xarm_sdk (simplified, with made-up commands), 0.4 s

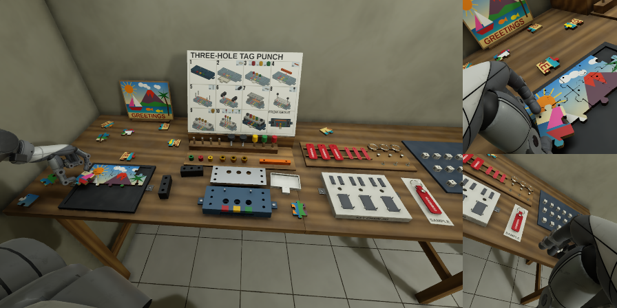R 479 -427 1049, 0 0 -100, 99 14 0, 104, tips 9 -10 133, 25 112 135, 7 113 135, -11 113 131. L 304 692 879, 4 -25 -97, -98 -18 0, 21, tips 15 -24 123, 18 -74 124, 7 -48 68, -12 -46 60. Base. Head 28 42. Camera 126 40 1383, 66 35 -67, 47 -88 0
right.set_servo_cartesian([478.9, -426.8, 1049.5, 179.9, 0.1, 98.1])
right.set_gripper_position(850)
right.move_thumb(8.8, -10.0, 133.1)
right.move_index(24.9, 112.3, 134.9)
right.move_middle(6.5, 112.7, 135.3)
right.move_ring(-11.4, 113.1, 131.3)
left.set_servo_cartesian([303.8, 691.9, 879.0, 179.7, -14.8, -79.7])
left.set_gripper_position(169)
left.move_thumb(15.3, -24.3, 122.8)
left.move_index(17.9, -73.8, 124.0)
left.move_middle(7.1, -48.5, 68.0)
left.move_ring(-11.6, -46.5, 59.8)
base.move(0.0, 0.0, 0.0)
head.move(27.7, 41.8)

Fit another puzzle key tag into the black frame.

right.set_servo_cartesian([479.1, -426.9, 1049.4, 179.9, 0.1, 98.1])
left.set_servo_cartesian([273.9, 680.7, 870.1, 179.4, -17.9, -63.1])
left.set_gripper_position(43)
left.move_thumb(16.3, -34.4, 120.4)
left.move_index(19.1, -63.3, 120.3)
left.move_ring(-11.1, -46.1, 60.6)
